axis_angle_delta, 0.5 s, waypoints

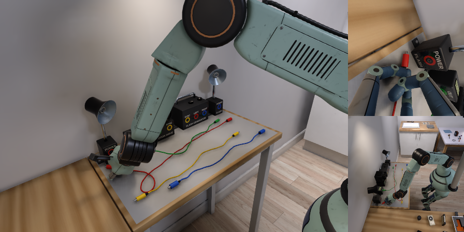R 569 328 13, 72 5 -69, 40 -84 36, 5, tips 0 -6 132, -18 -11 95, -3 5 145. Base. Camera -32 488 494, 73 -51 -46, -60 -80 -6

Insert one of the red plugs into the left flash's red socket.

gripper: 2.8; thumb: 0.0 -2.6 1.1; index: 0.0 0.0 0.0; middle: -0.9 0.5 0.0
